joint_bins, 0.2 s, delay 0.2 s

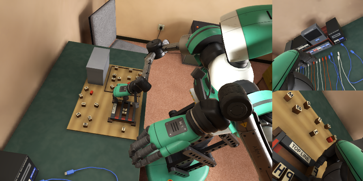R joints 50 41 -67 119 18 -105 72, 445 -164 58, -8 -25 -97, 96 -29 0, 9, tips 15 29 124, 16 60 126, 7 45 63, -10 42 56, -22 42 51. L joints 104 69 -53 109 84 -104 37, 438 302 449, 0 0 -100, -100 0 0, 96, tips 15 12 123, 21 -106 124, 4 -106 125, -13 -107 122, -28 -104 102. Torso joints 282. Base. Camera 583 498 902, -21 -64 -74, -98 18 12

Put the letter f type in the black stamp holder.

127 128 127 128 127 129 129 0 128 128 128 128 128 128 128 128 128 128 128 128 128 128 128 128 128 128 128 128 128 128 255 128 128 128 128 128 128 128 128 128 128 128 128 128 128 128 128 128 128 128
